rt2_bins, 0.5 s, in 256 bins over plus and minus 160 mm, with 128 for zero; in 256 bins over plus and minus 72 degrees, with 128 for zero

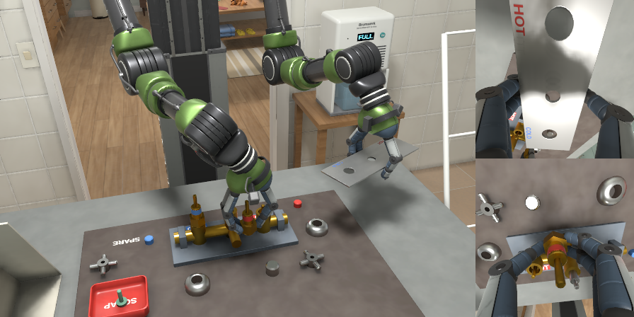R 641 24 104, 0 -4 -100, -3 -100 4, 25, tips 0 -21 145, 12 22 146, -12 20 146. L 577 328 153, -1 0 -100, 92 40 -1, 56, tips 0 38 145, 12 -35 146, -12 -35 146. Base. Camera 1346 -131 693, -84 17 -51, 22 98 -4

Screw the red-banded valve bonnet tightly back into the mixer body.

0 100 148 148 127 127 179 235 128 128 128 128 128 128 128 128 128 128 128 128 128 128 128 172 128 128 128 128 128 128 128 128 128 128 128 128
